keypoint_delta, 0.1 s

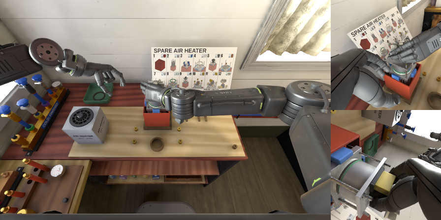R -37 409 410, 5 46 89, -100 5 3, 33, tips 19 18 106, 19 64 108, 4 63 105, -11 92 101, -24 88 86. L -173 354 364, 42 86 -29, -57 0 -82, 44, tips 12 -11 105, 20 -68 105, 6 -67 105, -9 -33 56, -18 -33 50. Base. Head 0 53. Camera 1432, 0 80 60, 100 0 0

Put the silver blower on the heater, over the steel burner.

R500499500533499498467502500t493474498i500509500m501521501r500500500l500500500 L500500500498500496503500503t500500500i500499500m500500500l500500500
